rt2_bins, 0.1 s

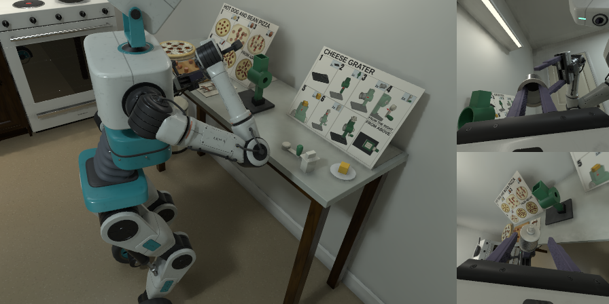R 354 63 234, 42 74 -52, 12 -61 -78, 82. L 359 117 206, 42 -71 56, -88 -46 8, 28. Base. Camera -81 -984 737, 34 72 -61, 92 -39 5

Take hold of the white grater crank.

0 136 113 124 117 123 133 155 128 141 128 135 138 128 189 128 128 128
